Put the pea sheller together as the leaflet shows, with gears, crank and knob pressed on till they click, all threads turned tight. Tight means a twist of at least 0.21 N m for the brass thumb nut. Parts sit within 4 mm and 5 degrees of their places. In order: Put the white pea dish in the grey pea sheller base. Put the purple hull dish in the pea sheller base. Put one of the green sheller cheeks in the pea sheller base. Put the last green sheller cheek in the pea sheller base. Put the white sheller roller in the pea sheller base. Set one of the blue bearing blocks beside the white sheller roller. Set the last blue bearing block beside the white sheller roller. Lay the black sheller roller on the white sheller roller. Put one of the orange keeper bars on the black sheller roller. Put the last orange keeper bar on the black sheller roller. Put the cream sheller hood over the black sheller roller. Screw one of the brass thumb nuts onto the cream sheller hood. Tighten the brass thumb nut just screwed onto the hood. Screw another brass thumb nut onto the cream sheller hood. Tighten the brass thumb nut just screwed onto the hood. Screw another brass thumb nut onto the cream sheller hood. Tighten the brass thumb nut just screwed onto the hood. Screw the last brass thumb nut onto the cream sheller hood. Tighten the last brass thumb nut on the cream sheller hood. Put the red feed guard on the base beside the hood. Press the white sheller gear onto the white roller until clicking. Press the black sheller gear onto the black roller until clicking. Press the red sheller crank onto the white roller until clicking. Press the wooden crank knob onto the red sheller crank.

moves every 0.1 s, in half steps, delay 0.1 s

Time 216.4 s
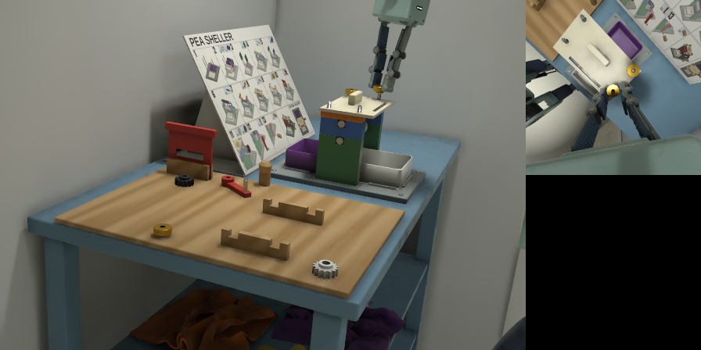C518 R565554576485598490442499581025e608450510

R500510500
R500510500
R500510500
R499508499
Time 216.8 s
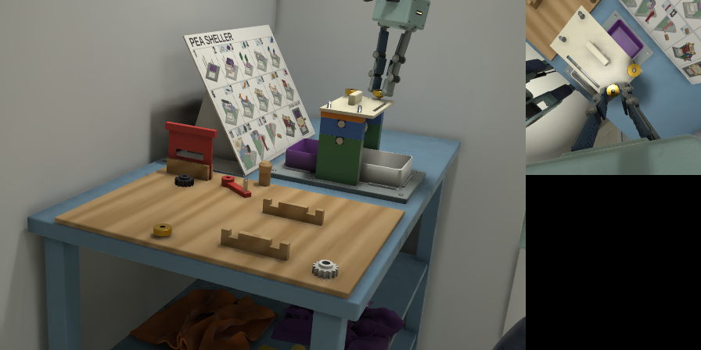C518 R565556576485598489442500581025e608451511

R500500500
hold
hold
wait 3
R499500499500500500513
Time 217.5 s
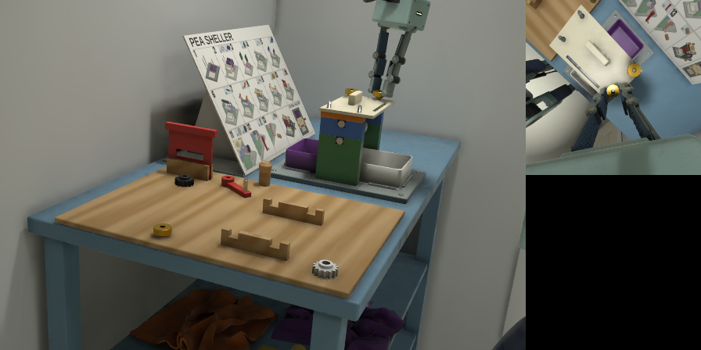C518 R565556576485598489442500581025e608451511

hold
hold
hold
hold
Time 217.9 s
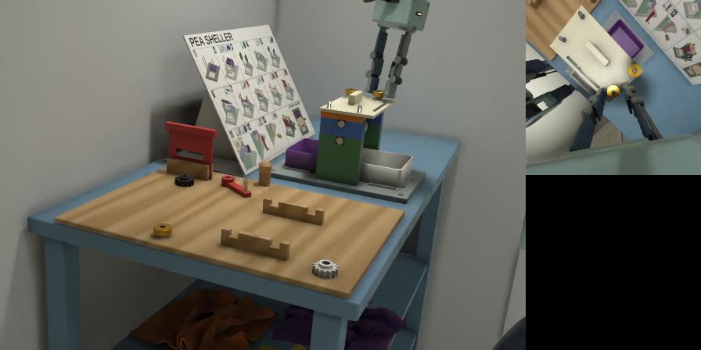C518 R565556576485598489442500581038e608451511

R500500500502500496500
R499500499506500492500
R496500498511500485500
R497502497512500481500
